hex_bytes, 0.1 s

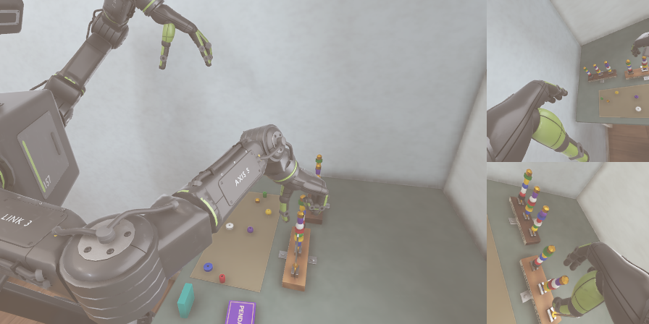R 116 401 507, 0 100 0, 92 0 40, 58, tips 15 10 124, 24 83 126, 6 83 126, -10 40 66, -21 39 60. L -153 105 758, 0 100 0, -97 0 -24, 96, tips 15 12 123, 21 -106 124, 4 -106 125, -13 -107 122, -28 -104 102. Base. Camera 544, -2 47 88, 100 4 0

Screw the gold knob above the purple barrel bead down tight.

800800800800800800A0D80080E80E8007D58028007DF802800800800800800800800800800800800800000800800800800800800800800800800800800800800800800800800
